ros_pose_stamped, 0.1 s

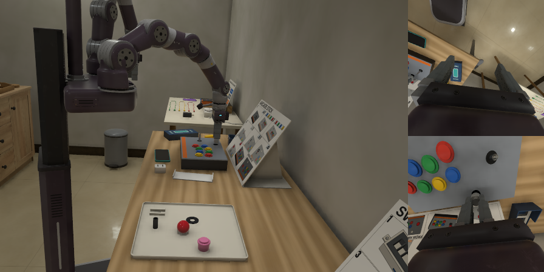R 542 -27 956, 0 0 -100, 33 94 0, 17. L 235 373 1169, 0 0 -100, 0 100 0, 94. Base. Camera -138 -1321 1380, 41 87 -28, 91 -41 7
right_pose: {position: {x: 0.5418, y: -0.0274, z: 0.9561}, orientation: {x: 0.167, y: 0.986, z: 0.000, w: 0.001}}
right_gripper: {position: 0.0170}
left_pose: {position: {x: 0.2346, y: 0.3729, z: 1.1687}, orientation: {x: 0.000, y: -1.000, z: 0.000, w: 0.001}}
left_gripper: {position: 0.0940}
base: {forward: 0.0000, left: 0.0000, turn_left: 0.000}

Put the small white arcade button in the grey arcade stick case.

right_pose: {position: {x: 0.5414, y: -0.0277, z: 0.9546}, orientation: {x: 0.167, y: 0.986, z: 0.000, w: 0.001}}
right_gripper: {position: 0.0000}
left_pose: {position: {x: 0.2347, y: 0.3730, z: 1.1686}, orientation: {x: 0.000, y: -1.000, z: 0.000, w: 0.001}}
base: {forward: -0.0001, left: 0.0001, turn_left: 0.000}
